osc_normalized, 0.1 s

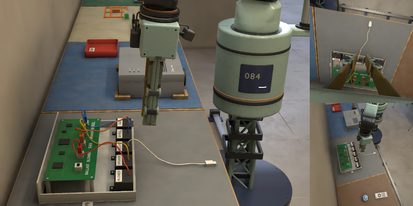R 761 -378 149, -1 -9 -100, 99 13 -2, 34. Base. Camera 1744 -326 648, -90 -4 -43, -4 100 1

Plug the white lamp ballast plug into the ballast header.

[0.004, 0.089, -0.008, 0.103, 0.011, 0.000, 0.62, 0.000, 0.000, 0.000]
